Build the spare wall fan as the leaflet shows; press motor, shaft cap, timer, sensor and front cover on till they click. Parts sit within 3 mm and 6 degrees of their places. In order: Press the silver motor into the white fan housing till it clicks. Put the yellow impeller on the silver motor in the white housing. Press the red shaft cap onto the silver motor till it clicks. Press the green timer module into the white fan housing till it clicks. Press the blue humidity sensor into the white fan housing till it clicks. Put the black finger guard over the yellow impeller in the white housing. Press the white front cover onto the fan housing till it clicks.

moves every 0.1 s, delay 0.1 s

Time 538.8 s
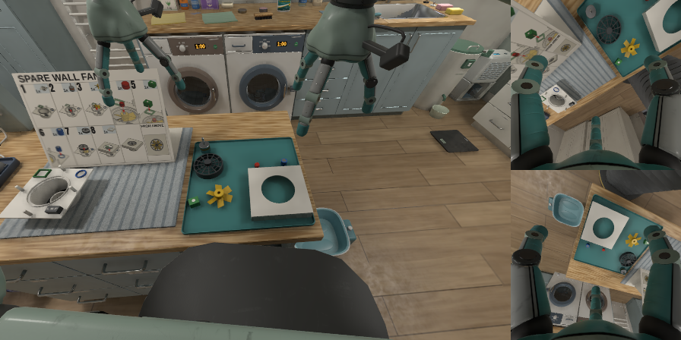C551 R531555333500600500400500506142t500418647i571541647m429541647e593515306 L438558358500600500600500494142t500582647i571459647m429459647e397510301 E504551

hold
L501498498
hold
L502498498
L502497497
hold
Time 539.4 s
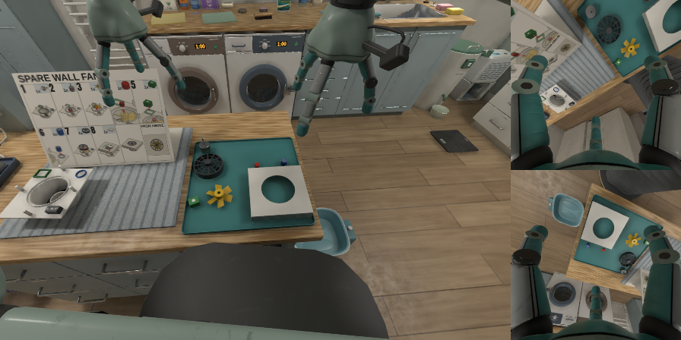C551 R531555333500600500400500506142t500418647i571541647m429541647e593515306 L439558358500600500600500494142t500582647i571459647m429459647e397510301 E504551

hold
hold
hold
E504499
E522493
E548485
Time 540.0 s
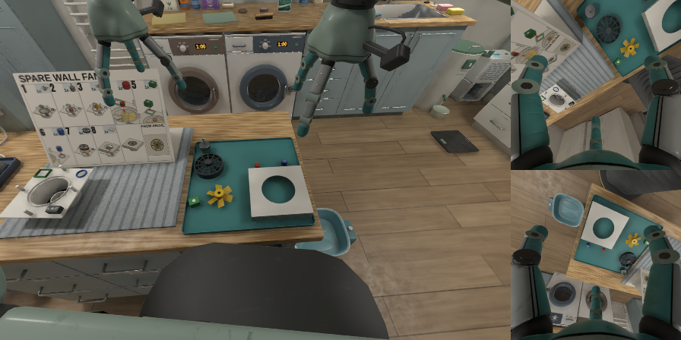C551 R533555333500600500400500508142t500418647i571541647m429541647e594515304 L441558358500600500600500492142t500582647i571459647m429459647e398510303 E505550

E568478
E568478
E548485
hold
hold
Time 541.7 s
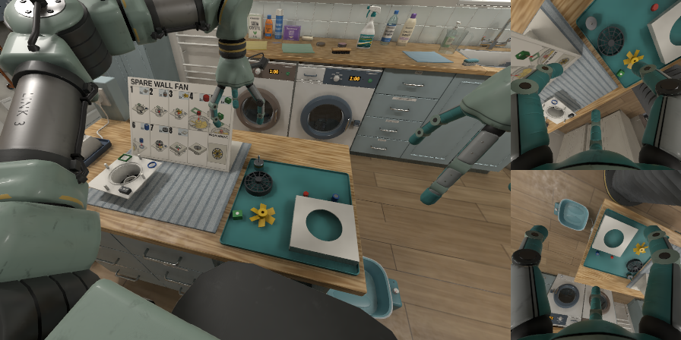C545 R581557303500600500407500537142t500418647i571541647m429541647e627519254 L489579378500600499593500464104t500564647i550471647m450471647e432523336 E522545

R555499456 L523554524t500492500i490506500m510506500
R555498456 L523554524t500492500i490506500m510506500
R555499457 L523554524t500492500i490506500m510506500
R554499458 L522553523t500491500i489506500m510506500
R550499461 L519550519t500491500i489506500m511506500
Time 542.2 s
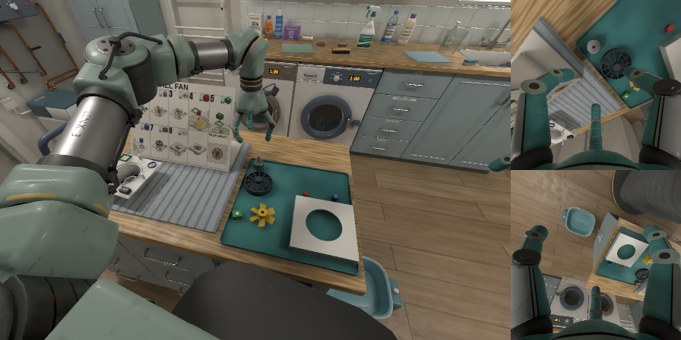C545 R605557286499600500407499537142t500418647i571541647m429541647e637522228 L498602389500600499593500464073t500551647i536480647m464480647e445537343 E522545

R543499465 L515545515t500489500i489506500m511506500
R532499473 L509538509t500488500i489506500m511506500
R521499482 L504530504t500488500i489507500m511506500
R511498490 L500521501t500487500i490506500m511506500
R503498496 L498514500t500487499i494503499m505503499
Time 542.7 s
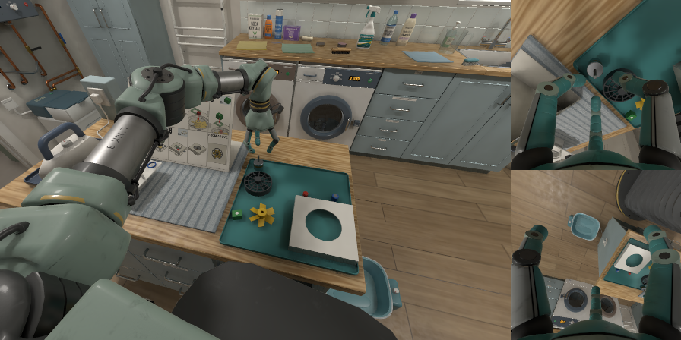C545 R618557276499600500407499537142t500418647i571541647m429541647e640525215 L502618394500600500593500463037t500533647i520489647m480488647e452547344 E522545

L498507500t500487499i496502499m504503499
Lt500497499i495503498m505503498
Lt500492497i486508494m514508494
Lt500496500i500500501m501500500
L499499498t500498501i503498502m497498502
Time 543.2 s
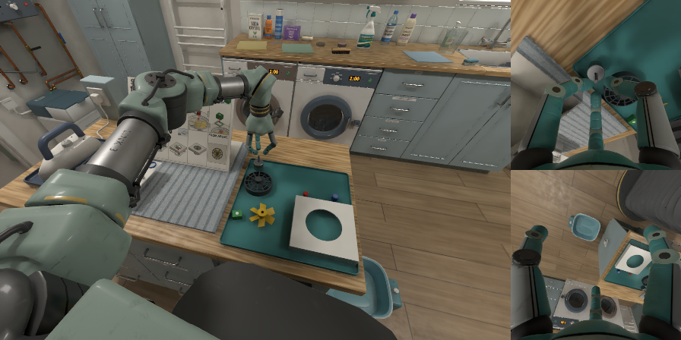C545 R619557276500600500407500537142t500418647i571541647m429541647e640525214 L502620394500600500593500463011t500519645i509495644m491495644e453549344 E522545

Lt500499502
Lt500496498i494503496m505503497
Lt500498500i501499500m499499500
Lm498499501
hold
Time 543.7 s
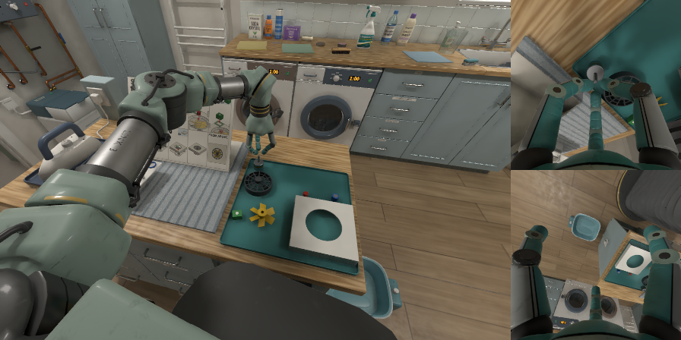C545 R619557276500600500407500537142t500418647i571541647m429541647e640525214 L502620394500600500593500463016t500517646i513492646m487492646e453549344 E522545

R498497498 L497499499
hold
L497499500
hold
hold
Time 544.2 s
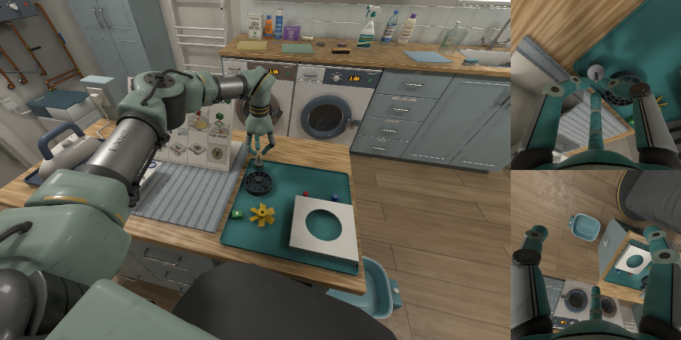C545 R619557276500600500407500537142t500418647i571541647m429541647e640525214 L502620394500600500593500463019t500518646i515491646m485491647e452549344 E522545

hold
L499504498
L499509498
L499516498
L498520499
L498522499
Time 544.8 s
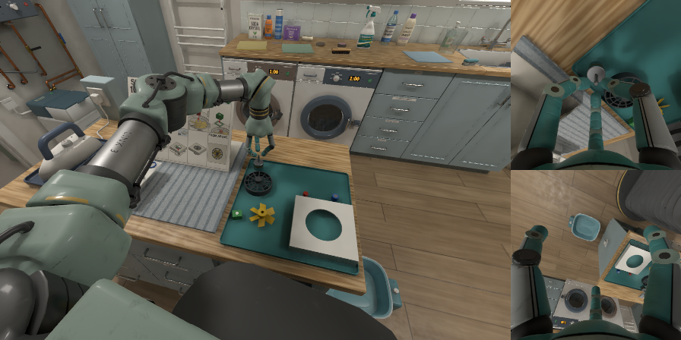C545 R619557276500600500407500537142t500418647i571541647m429541647e640525214 L502623394500600500593500463019t500518646i515491646m485491647e453551344 E522545

L499520499
L499515499
L499509498
L499504499
hold
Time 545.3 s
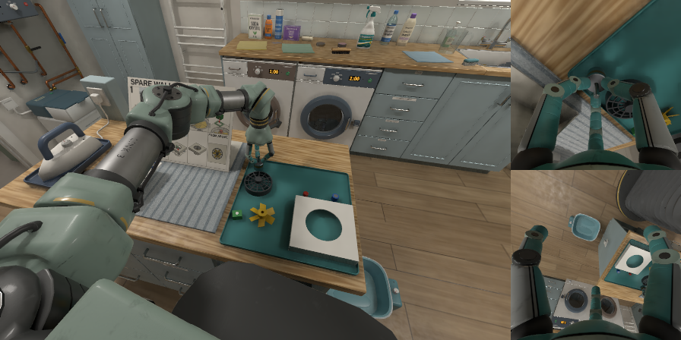C545 R619557276500600500407500537142t500418647i571541647m429541647e640525214 L502631394500600500593500463019t500518646i515491646m485491647e453555344 E522545

hold
Lt500496500i497502500m504502500
Li496503500
Lt500495500m505503500
Lt500495500i496503500m505503499
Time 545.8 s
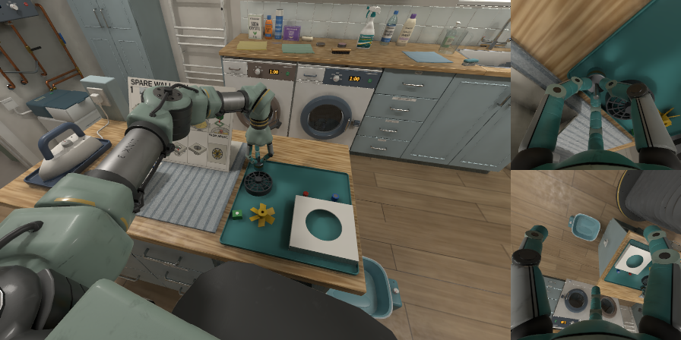C545 R619557276500600500407500537142t500418647i571541647m429541647e640525214 L502631394500600500593500463012t500514646i512493646m487493647e454555345 E522545

Lt500496500i496502500m505503499
Lt500495500i496502500m505503500
Lt500501500i496503500m500501500
Lt500499499i499501499m501501499
L498500499t500495498i495503497m506503497
Lt500491496i492504494m510505494
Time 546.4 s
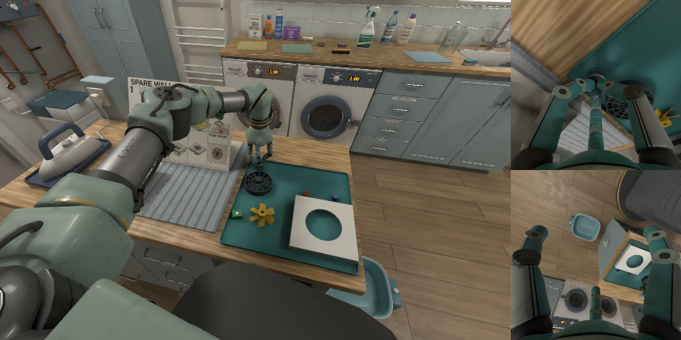C545 R619557276500600500407500537142t500418647i571541647m429541647e640525214 L502631394500600500593500463005t500510647i508495647m491495647e454555344 E522545

L498498499t500490495i489506493m512507493
L498491499
L498482499t500492496i490506494
L496466497
L491455495
L477456490
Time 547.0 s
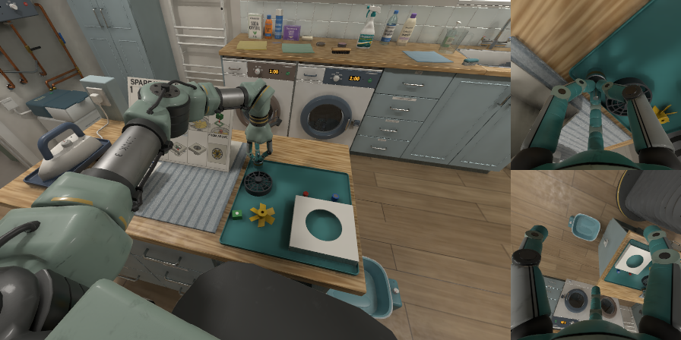C545 R619557276500600500407500537142t500418647i571541647m429541647e640525214 L502625393500600500593500463003t500509646i508495646m491495646e451550344 E522545

L463467484
L449480478
L441488475
L437491473
L436493473
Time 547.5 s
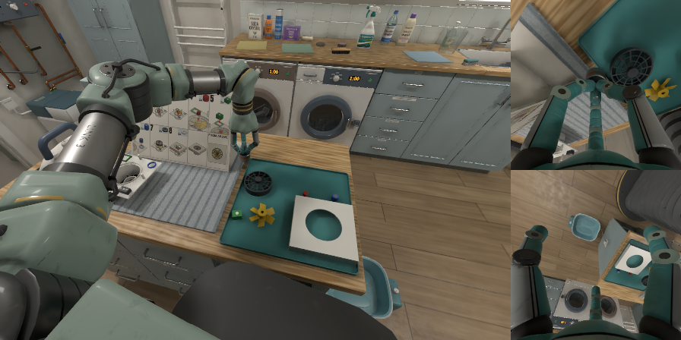C545 R619557276500600500407500537142t500418647i571541647m429541647e640525214 L485614386500600501593500463003t500509646i508495646m491495646e428543340 E522545

L436493473
L436493473
L436493475
L436493478
L435493482
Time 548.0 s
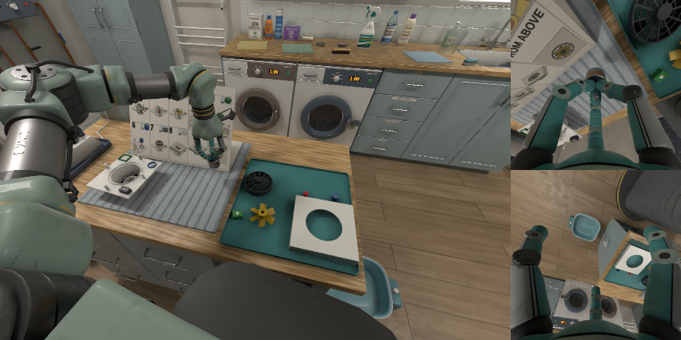C545 R619557276500600500407500537142t500418647i571541647m429541647e640525214 L459612376500600501593500463003t500509646i508495646m491495646e403542329 E522545

L435493486
L434493490
L433493493
L432493496
L432493498
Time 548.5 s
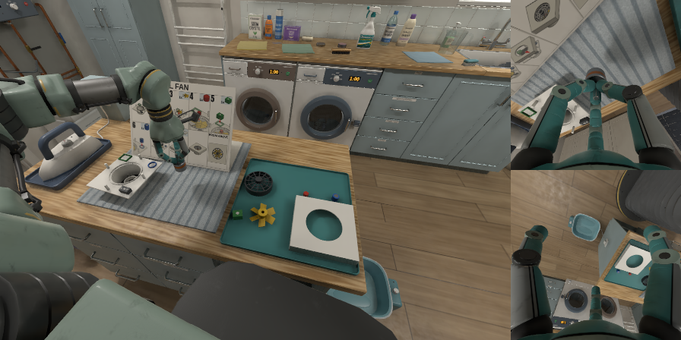C545 R619557276500600500407500537142t500418647i571541647m429541647e640525215 L432610371500600500593500463003t500509646i508495646m491495646e386544315 E522545

L432493500
R500499499 L432493501
L432493501
L434494500i490505495m510508494
L442496500
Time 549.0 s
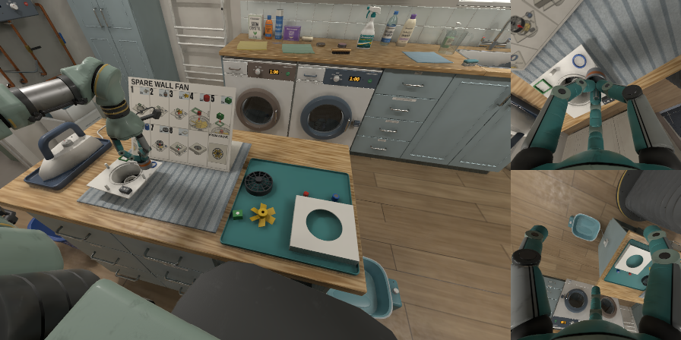C545 R619557276500600500407500537142t500418647i571541647m429541647e640525215 L404608371500600500593499463003t500509646i508495646m491495646e377547305 E522545

L453498500
L470501500
L484504499
L494504499
L499503498
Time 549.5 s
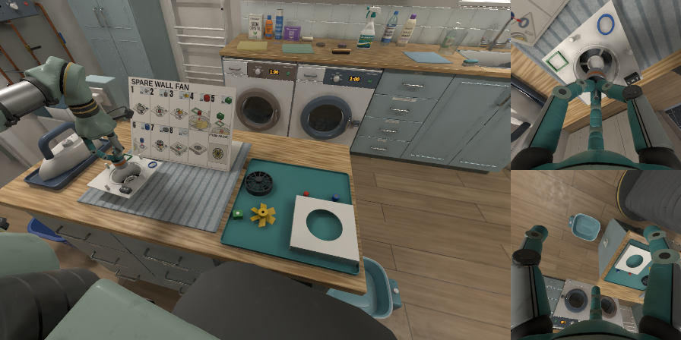C545 R619557276500600500407500537142t500418647i571541647m429541647e640525215 L388608371500600500593500463003t500509646i508495646m491495647e375549302 E522545

hold
hold
L500498499
hold
hold
hold
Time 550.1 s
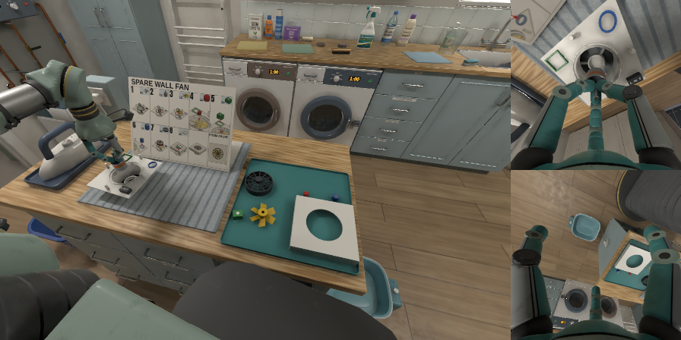C545 R619557276500600500407500537142t500418647i571541647m429541647e640525215 L388609371500600500593500463003t500509646i507495646m491495647e375549302 E522545

hold
hold
L502497498
hold
hold
L502497499
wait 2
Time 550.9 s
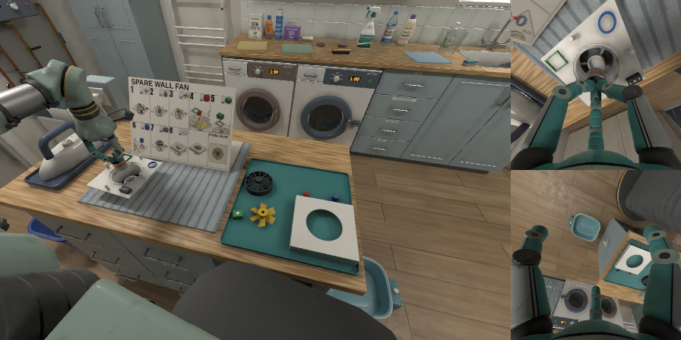C545 R619557276500600500407500537142t500418647i571541647m429541647e640525215 L388609371500600500593500464003t500509646i507495646m491495647e375549302 E522545

hold
hold
L500498498
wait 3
L500500499
L501504499
L501511498
L501517498
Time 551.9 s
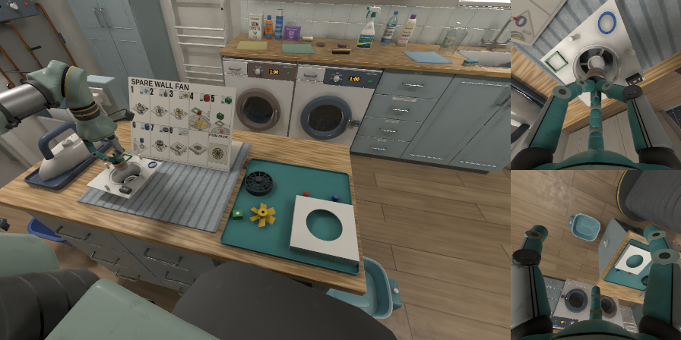C545 R619557276500600500407500537142t500418647i571541647m429541647e640525215 L388610371500600500593500463003t500509646i507495646m491495647e375549302 E522545

L501522498
L500524498
L501525498
L500525498
L501520499
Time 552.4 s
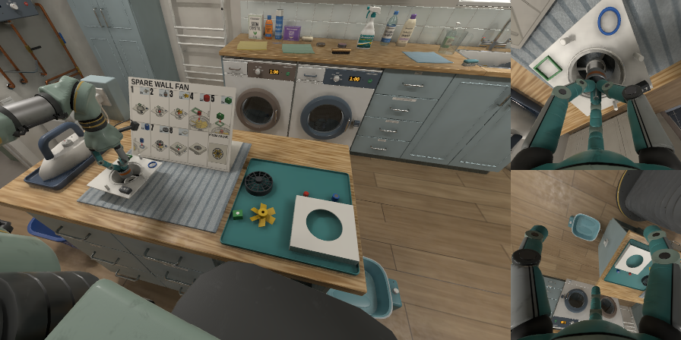C545 R619557276500600500407500537142t500418647i571541647m429541647e640525215 L389620371500600500593500463003t500509646i507495646m491495647e375551303 E522545

L500514499
L501509499
L500507498
L500506498
L500506499
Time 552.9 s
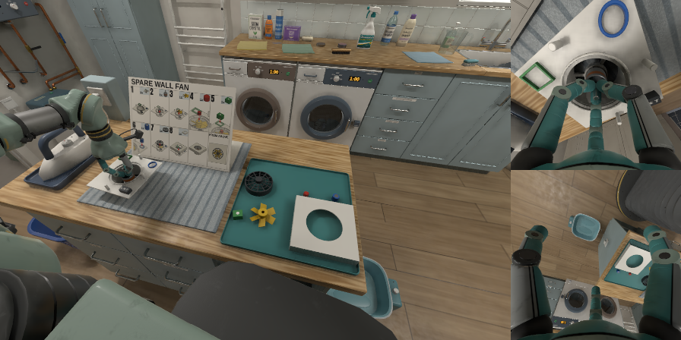C545 R619557276500600500407500537142t500418647i571541647m429541647e640525215 L389627371500600500593500463003t500509646i507495646m491495647e376552303 E522545

L500505499t499492496i491506495m511508493
L501504499
L500503499
hold
L500502498
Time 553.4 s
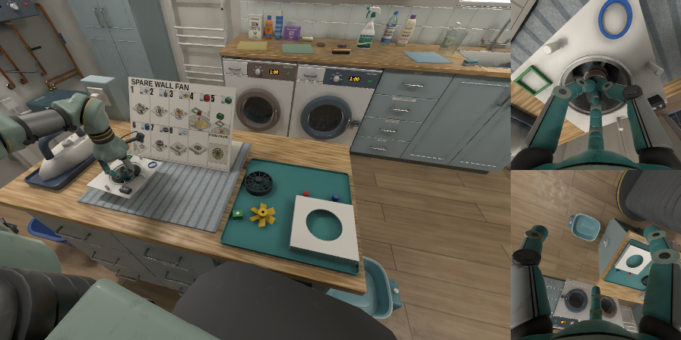C545 R619557276500600500407500537142t500418647i571541647m429541647e640525215 L389629371500600500593500463003t500509646i508496646m491495646e376553304 E522545

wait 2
L500500498
L500499498t499494497i493504496m508506495
L500498498t500498499i498501499m503502499
Lt500501500i501500500m499500500
Lt500502500i502499500m498499500
Lt500503500i503498500m497498500
Lt500504500i503498500m496498500
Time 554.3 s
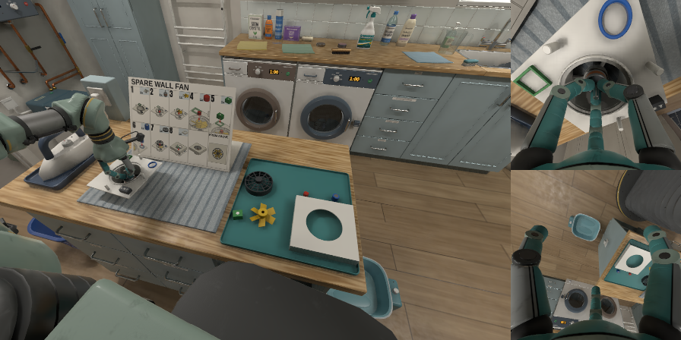C545 R619557276500600500407500537142t500418647i571541647m429541647e640525215 L389629371500600500593500463008t500512647i510494647m489494647e376553304 E522545

Li503498500
hold
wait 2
L500497499
L500491499
L500481499i501500500
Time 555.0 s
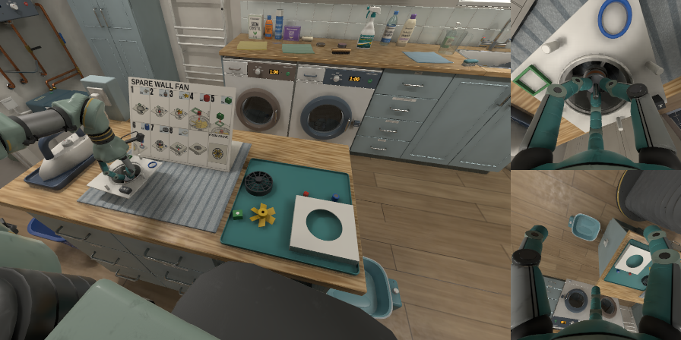C545 R619557276500600500407500537142t500418647i571541647m429541647e640525215 L389628371500600500593500463014t500515647i513492647m486492647e376553303 E522545

L501465499
L505453497t500504500i504498500m497498500
L518457493500502500500t500512500i511494500m490494500
L534470489500503500500t500512500i510494500m490494500
L550487484500505500500e504494504
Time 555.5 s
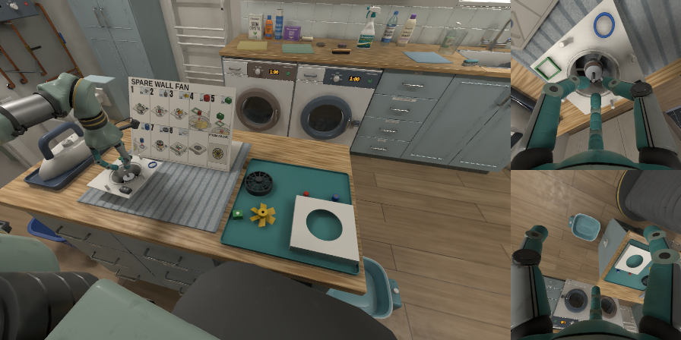C545 R619557276500600500407500537142t500418647i571541647m429541647e640525215 L393614370500600500593500462033t500525647i521488647m479488647e375551302 E522545

L560497482500506500500e506492508
L566503480500506500500
L568506479500506500500
L568507479500506500500
L567507479500507499500
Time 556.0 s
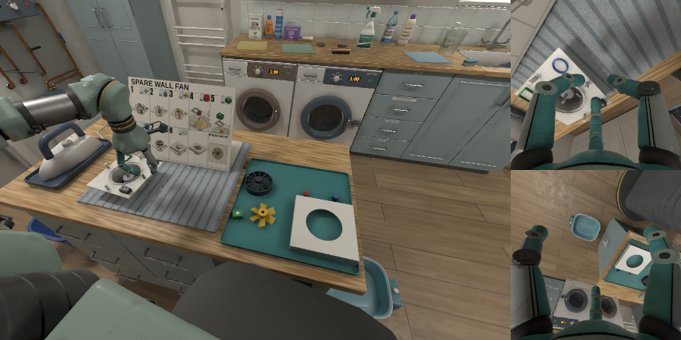C545 R619557276500600500407500537142t500418647i571541647m429541647e640525215 L419615363499600501589501454040t500528647i524486647m476486647e378548306 E522545

L567506479500507499500
L567506479499507499500
L568506479500506499500
L568507479500506499500
L567507479500506499500
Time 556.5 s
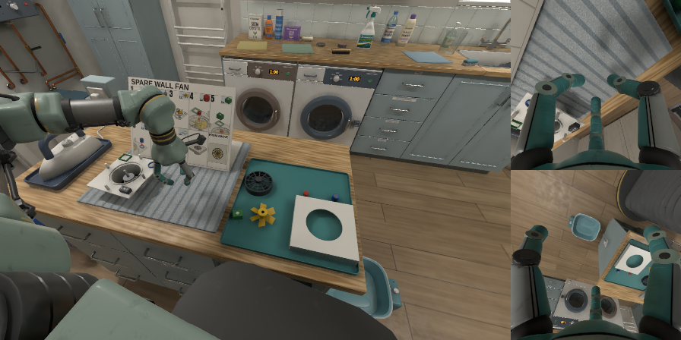C545 R619557276500600500407500537142t500418647i571541647m429541647e640525215 L447618355500600500584501446040t500528647i524486647m476486647e388546318 E522545

L567507479500507499500e547495537
L567506479500507499500
L567506479500507499500
L567506479500506499500
L567507479500506500500
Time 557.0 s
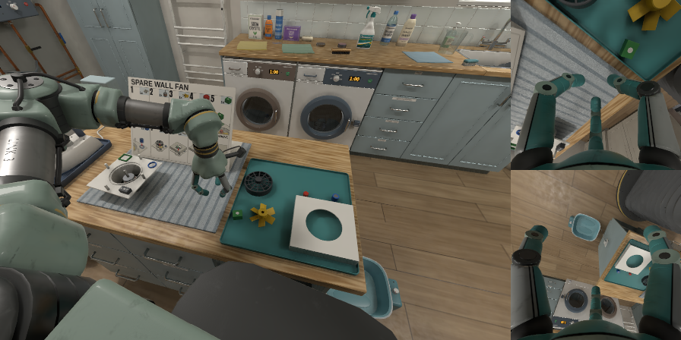C545 R619557276500600500407500537142t500418647i571541647m429541647e640525215 L475622347500600500579500439040t500528647i524486647m476486647e408544333 E522545

L567507479500507500500
L565507480500507500500
L558507482500506499500
L548508485500505499500
L532508489
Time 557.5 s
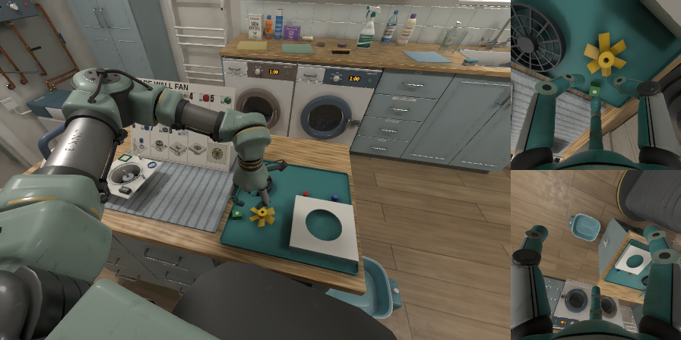C545 R619557276500600500407500537142t500418647i571541647m429541647e639525215 L500625340499600500573501432040t500528647i524486647m476486647e433547342 E522545

L517508494
L506507497
L500505499
L499503499
hold
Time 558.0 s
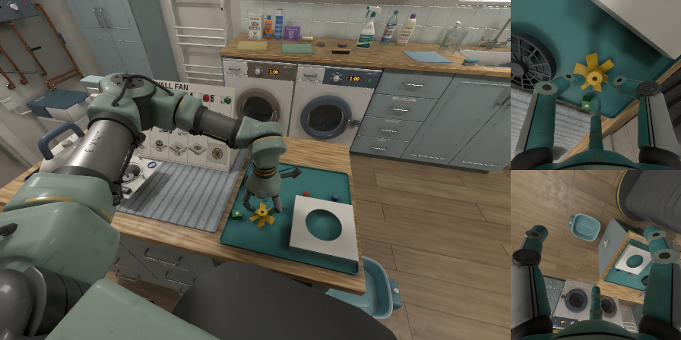C545 R619557276500600500407500537142t500418647i571541647m429541647e640525215 L505628339500600500572500431040t500528647i524486647m476486647e438549343 E522545

hold
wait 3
L498499500
L497499500
hold
hold
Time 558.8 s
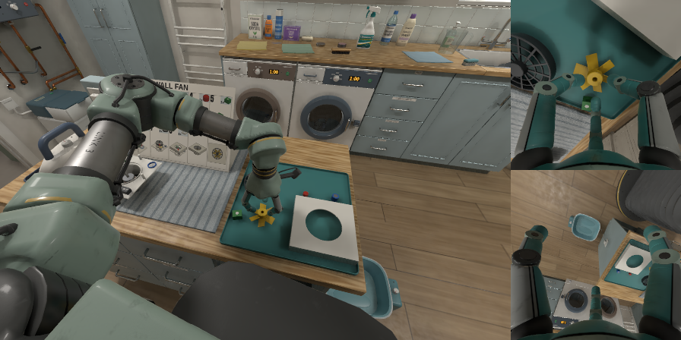C545 R619557276500600500407500537142t500418647i571541647m429541647e640525215 L505628339500600500572500431040t500528647i524486647m476486647e438549343 E522545

hold
L499504500500501500500
L499509501
L499516501
L499519501
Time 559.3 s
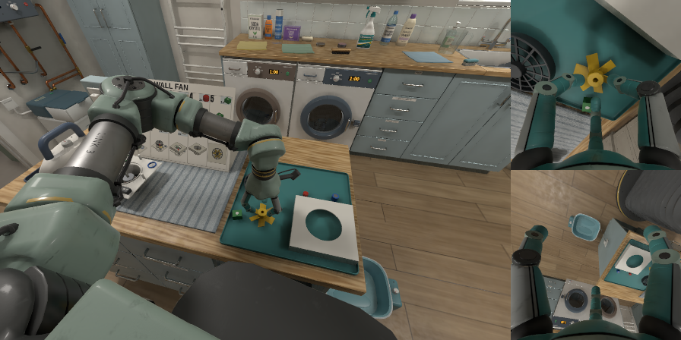C545 R619557276500600500407500537142t500418647i571541647m429541647e640525215 L505631339500600500572500430040t500528647i524486647m476486647e438551344 E522545

L499518500
L499513499
L499507499
hold
hold
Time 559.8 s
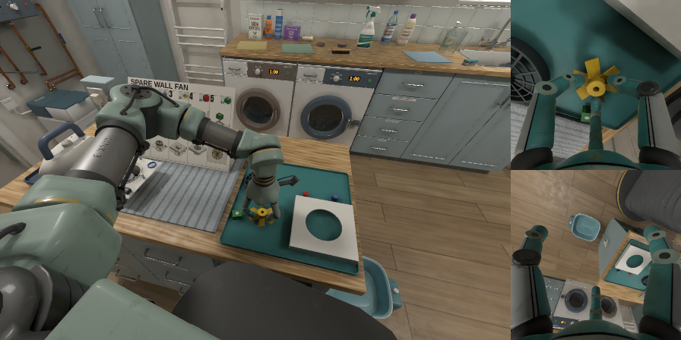C545 R619557276500600500407500537142t500418647i571541647m429541647e640525215 L505636339500600500572500430040t500528647i524486647m476486647e438554344 E522545

Lt500496500i496502500m504502500
Lt500495500m505503500
Lt500495500i496502500
Lt500495500i496503500m505503500
Lt500495500i496503500m505503500
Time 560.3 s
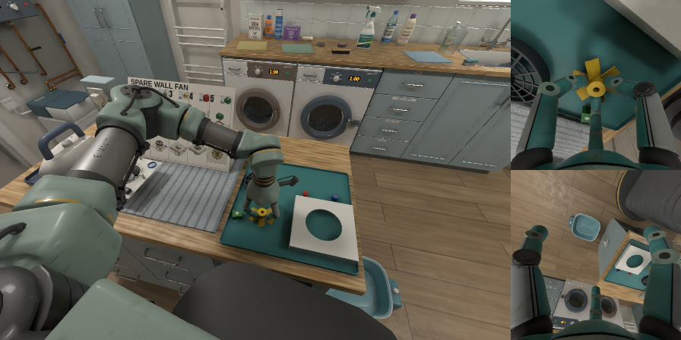C545 R619557276500600500407500537142t500418647i571541647m429541647e640525215 L505636339500600500572500430029t500522647i520489647m481489647e438554344 E522545

Lt500495500i496503500m505503500
Lt500496498i494503497m506504497
Lt500488494i484509491m516509491
Lt500480489i475514484m525514483
Lt500479488i474514483m526515482
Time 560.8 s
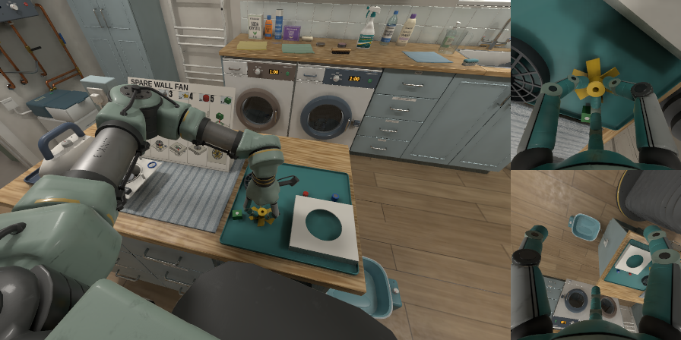C545 R619557276500600500407500537142t500418647i571541647m429541647e640525215 L505636339500600500572500430024t500520646i518490646m483490646e438554344 E522545

L498497499t500480489m525515483
L498486499
L496474500
L485466504
L469466507499498500500
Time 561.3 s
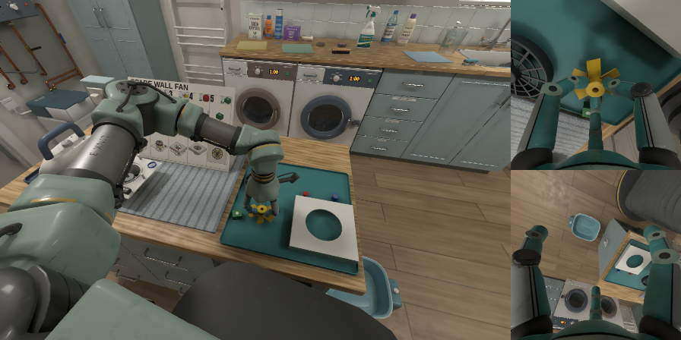C545 R619557276500600500407500537142t500418647i571541647m429541647e640525215 L504630339500600500572500430023t500519646i518490646m484490646e436550343 E522545

L452473513499497500500
L440480516500495500500
L433486518500495500500
L431488518500495500500
L431488518500495500500
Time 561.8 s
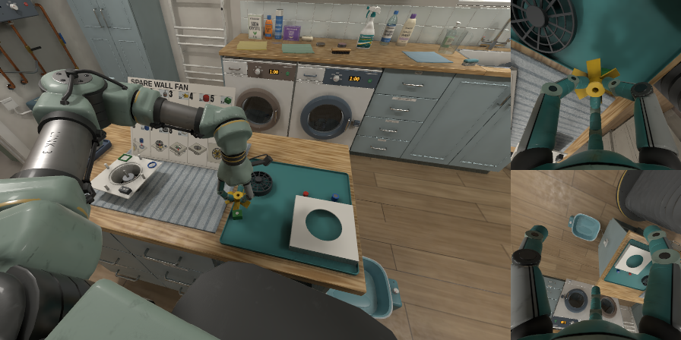C545 R619557276500600500407500537142t500418647i571541647m429541647e640525215 L481622346500600500576500434023t500519646i518490646m484490646e413545336 E522545

L431488518500495500500
L431488518500495501500
L431488518500495501500t500481490m524516483
L431488519500495501500
L432489518500495500500
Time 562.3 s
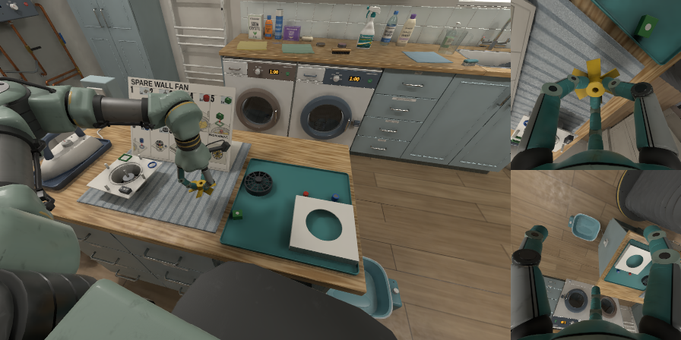C545 R619557276500600500407500537142t500418647i571541647m429541647e640525215 L453617353500600500580500440023t500519646i517490646m484490646e391545321 E522545

L432488519500494500500
L432488518500494500500
L432488518500495501500
L432488518500495501500
L432488518500495501500
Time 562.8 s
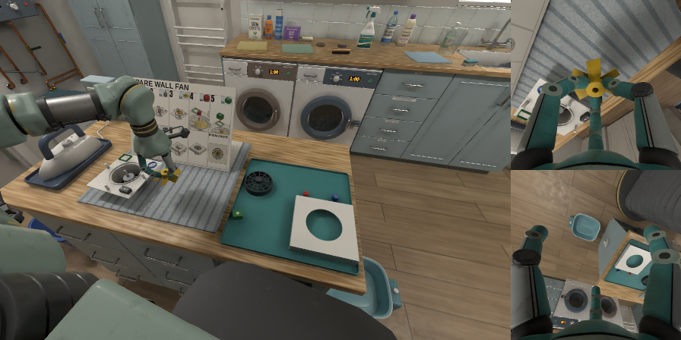C545 R619557276500600500407500537142t500418647i571541647m429541647e640525215 L425613361501600499584499446023t500519646i517490646m484490646e379547308 E522545

L432488518501495501500
L432488518501495501500
L433488518501495501500
L440492516500495500500
L450498513500496500500
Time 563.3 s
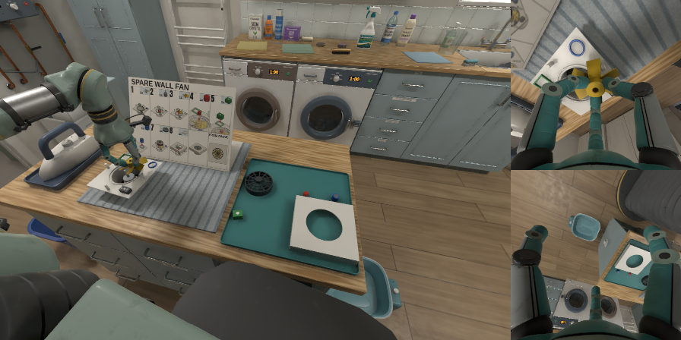C545 R619557276500600500407500537142t500418647i571541647m429541647e640525215 L397609369501600500588499453023t500519646i517490646m484490646e375549302 E522545

L466508508
L481515504i474513483m524517483e503499503
L492517501
L498513500
L500507499
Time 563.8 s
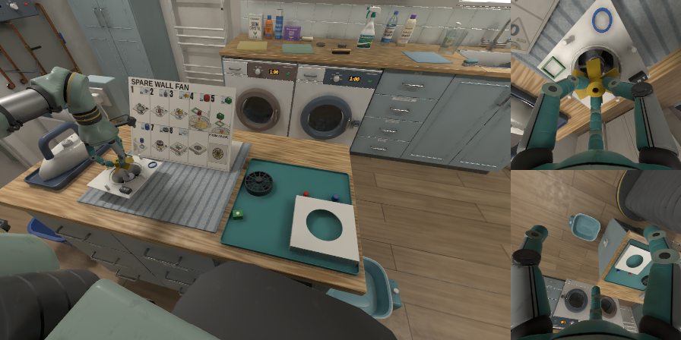C545 R619557276500600500407500537142t500418647i571541647m429541647e640525215 L388614371501600500589499454023t500519646i517490646m483490646e375550302 E522545

hold
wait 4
L501498499
L502498498
hold
hold
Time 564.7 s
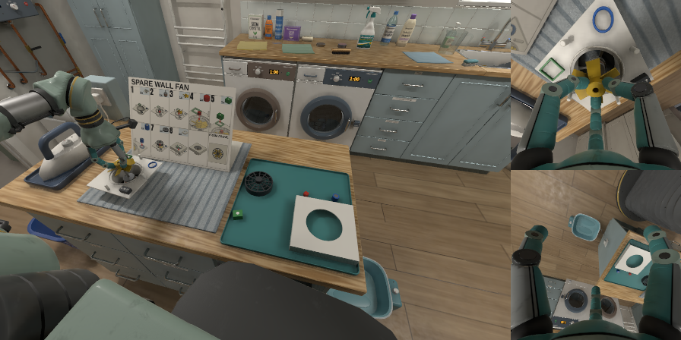C545 R619557276500600500407500537142t500418647i571541647m429541647e640525215 L388615371501600500589499454023t500519646i517490646m483490646e375550302 E522545

hold
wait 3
L501499499500499501500
L501500499500498501500
L501502499500497502500
L501504498499497502500
